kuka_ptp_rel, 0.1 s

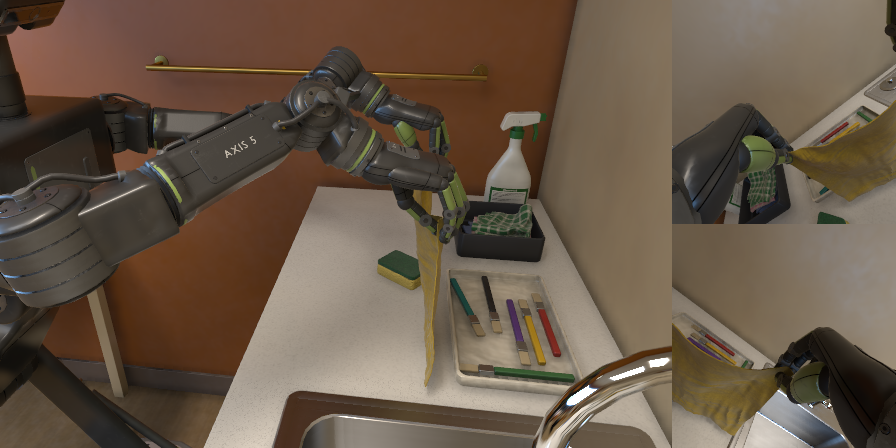R joints 102 25 -85 76 56 -64 52, 685 -90 1178, 33 4 -94, 94 9 33, 0, tips 16 46 121, 22 57 125, 4 55 124, -12 52 122, -27 54 109. L joints 81 21 -49 79 36 -78 34, 683 118 1180, 35 -3 -94, -93 10 -35, 0, tips 11 -42 125, 17 -50 125, 3 -49 126, -12 -47 121, -28 -49 109. Torso joints 440. Base. Camera 635 -685 1483, -12 88 -46, 99 14 0

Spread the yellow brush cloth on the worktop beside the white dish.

R: PTP_REL {A1 -0.58, A2 0.11, A3 -0.15, A4 0.23, A5 -0.79, A6 0.43, A7 0.54}
L: PTP_REL {A1 -0.69, A2 0.43, A3 0.17, A4 0.15, A5 0.16, A6 0.78, A7 -0.29}
